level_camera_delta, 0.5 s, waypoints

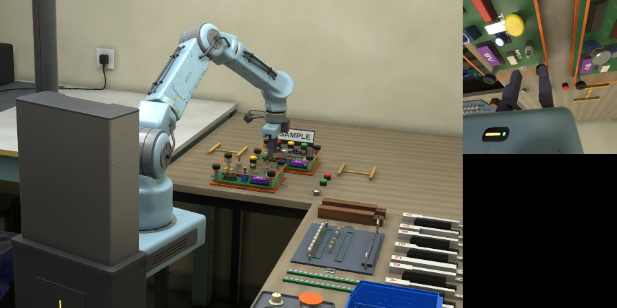R 155 681 2262, 0 100 0, 30 0 95, 31. Base. Camera 775, 1 30 96, 100 -4 0

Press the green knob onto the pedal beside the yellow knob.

R657546463500500500500 B500500500
